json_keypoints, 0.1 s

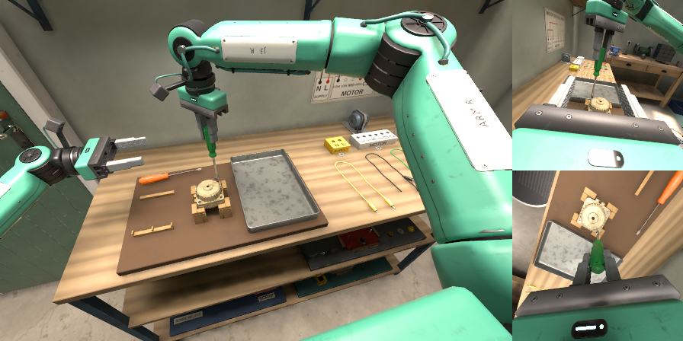R 613 -23 277, 0 0 -100, 77 64 0, 21. L 619 152 258, 0 -100 2, -100 0 0, 75. Base. Camera 137 -20 582, 71 -19 -68, -26 -97 0
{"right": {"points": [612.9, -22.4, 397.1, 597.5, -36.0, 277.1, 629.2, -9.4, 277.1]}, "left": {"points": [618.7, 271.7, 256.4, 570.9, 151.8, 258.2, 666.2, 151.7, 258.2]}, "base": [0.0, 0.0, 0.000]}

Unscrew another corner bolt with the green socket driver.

{"right": {"points": [613.6, -22.8, 398.2, 604.4, -24.3, 278.2, 624.1, -20.7, 278.3]}, "left": {"points": [618.5, 272.0, 256.7, 570.8, 152.1, 258.5, 666.0, 152.0, 258.6]}, "base": [0.0, 0.1, 0.000]}
